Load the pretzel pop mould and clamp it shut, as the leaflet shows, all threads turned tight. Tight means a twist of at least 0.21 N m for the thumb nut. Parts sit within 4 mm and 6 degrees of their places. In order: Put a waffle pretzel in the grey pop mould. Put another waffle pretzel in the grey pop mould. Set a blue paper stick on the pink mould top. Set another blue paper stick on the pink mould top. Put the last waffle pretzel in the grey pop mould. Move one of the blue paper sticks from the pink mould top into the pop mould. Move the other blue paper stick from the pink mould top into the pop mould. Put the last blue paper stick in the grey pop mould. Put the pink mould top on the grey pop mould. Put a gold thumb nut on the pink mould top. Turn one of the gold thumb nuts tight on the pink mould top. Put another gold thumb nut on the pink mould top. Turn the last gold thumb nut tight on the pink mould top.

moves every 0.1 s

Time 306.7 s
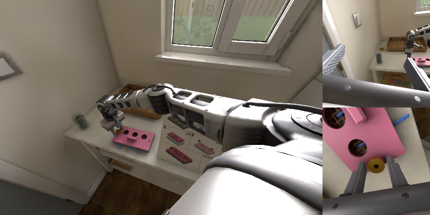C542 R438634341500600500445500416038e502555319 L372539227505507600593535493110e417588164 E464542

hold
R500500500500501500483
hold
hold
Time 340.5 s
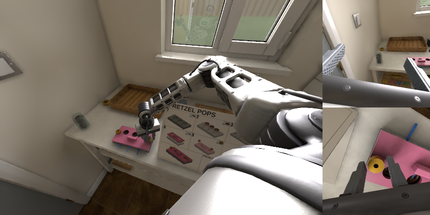C542 R485633329500600500410500456038e545540336 L372538227505507600593535493110e417588164 E464542

R500500500500447500500
R500500500500447500500
R501501500500450499500
R500500500500468500500
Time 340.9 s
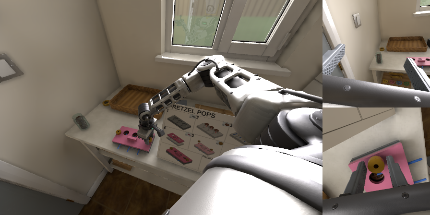C542 R485634329500600500463500407038e544539336 L372540227505507600593535493110e418589165 E464542

hold
R500500500
hold
R500500500500500500483
R500500500
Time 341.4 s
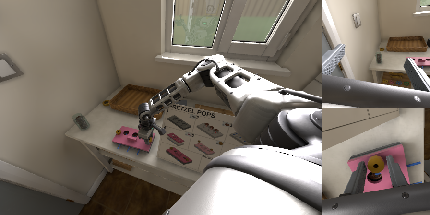C542 R485634329500600500466500406030e544539336 L372540227505507600593535493110e418589165 E464542

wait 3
R500500500500500500492
hold
hold
R500500500500522500500
R500500500500544500500
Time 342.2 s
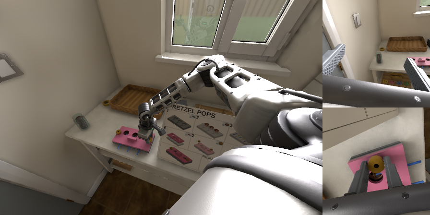C542 R485634329500600500455500410028e544539336 L372540227505507600593535493110e418589165 E464542

R500500500500553500500
R500500500500553500500
R500500500500553500500e501502500
R500500500500553500500
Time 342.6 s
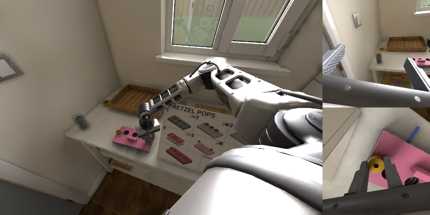C542 R485634329500600500405500468028e545541336 L372539227505507600593535493110e418589164 E464542

R500500500500553500500
R500500500500553500500
R500500500500554500500
R500500500500554500500
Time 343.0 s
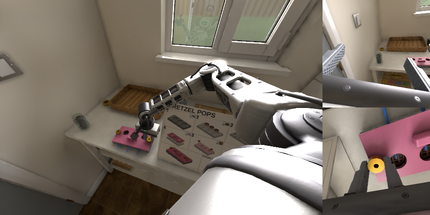C542 R485634329500600500410500544028e547544336 L372539227505507600593535493110e418588164 E464542

R500500500500553500500
R500500500500553500500e502503499
R500500500500553500500
R499500500500553500500
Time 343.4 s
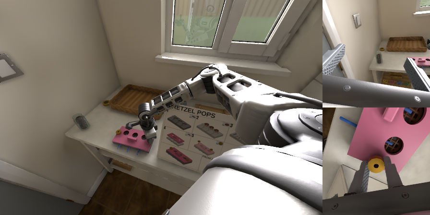C542 R485635329500600500467500595028e548546335 L372540227505507600593535493110e418589165 E464542

R499500500500553500500
R500500500500554500500e503504499
R500500501500554500500
R500500501500553500500
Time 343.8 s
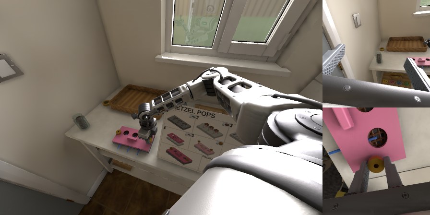C542 R485635329500600500544500590028e549549335 L372540227505507600593535493110e418589165 E464542

R499500501500553500500
R499500501500553500500
R499500501500553500500e502504499
R500500501500554500500
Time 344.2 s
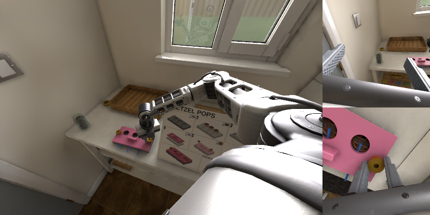C542 R485635329500600499595500533028e551551334 L372540227505507600593535493110e418589165 E464542

R500500501501554500500
R500500501501550500500
R500500501500531500500
R500500501500512500500
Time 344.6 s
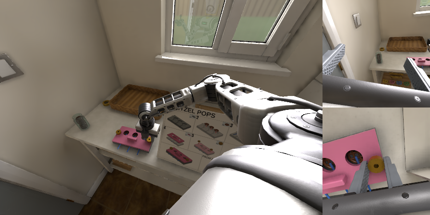C542 R485635329500600500595500468028e552554333 L372540227505507600593535493110e418589165 E464542

hold
hold
R500500501500499500510
hold
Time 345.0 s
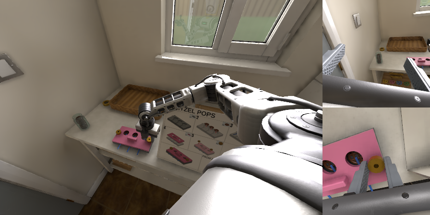C542 R485635329500600500594500466038e552554333 L372540227505507600593535493110e418589165 E464542

hold
hold
R500500499
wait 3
R500500500500478500500e497495502
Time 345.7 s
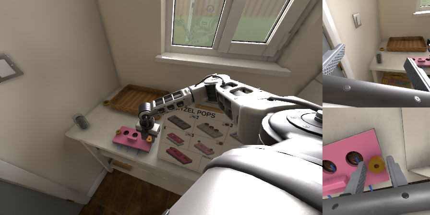C542 R485635329500600500594500466038e552554333 L372540227505507600593535493110e418589165 E464542

R500500500500456500500
R500500500500448500500
R500500500500447500500
R500500500500447500500e496492502
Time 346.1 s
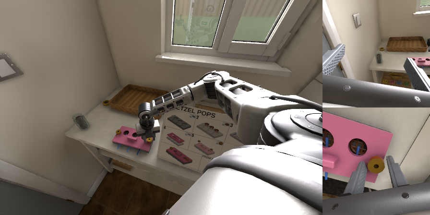C542 R485634329500600500594500535038e551551334 L372539227505507600593535493110e418589164 E464542

R500500500500447500500
R499500500500447501500
R500500500500447500500
R500500500500447500500
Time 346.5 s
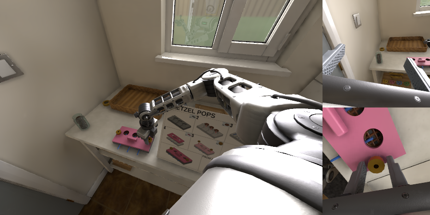C542 R485635329500600500542500591038e549549335 L372540227505507600593535493110e418589165 E464542

R500500500500447500500e496493502
R500500500500447500500
R500499500500446500500
R500500500500446500500
